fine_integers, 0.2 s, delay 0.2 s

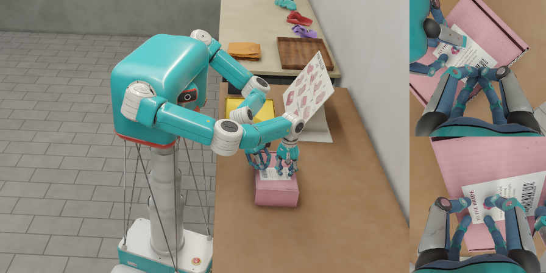R 526 -32 92, 1 1 -100, -83 56 -1, 33, tips 0 -23 123, 23 0 123, 0 23 122, -24 0 123. L 445 -67 112, 49 -8 -87, 22 -95 21, 4, tips 0 9 121, 8 0 121, 0 -8 121, -8 0 121. Base. Camera 700 -1428 1174, -28 78 -56, 93 36 2
52590,-3205,9244,-14601,27628,-4,3275,0,-2276,12286,2322,0,12287,0,2339,12238,-2381,0,12324,44509,-6746,11176,28727,4017,7310,374,0,895,12140,814,0,12067,0,-819,12094,-780,0,12062,0,0,0

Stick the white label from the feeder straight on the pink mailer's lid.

52495,-3309,9108,-14604,27701,-1,3415,0,-2455,12405,2356,0,12298,0,2333,12344,-2316,0,12333,45347,-6519,9410,28843,3858,7255,602,0,1144,12285,1078,0,12286,0,-1091,12248,-1158,0,12289,5,0,-4
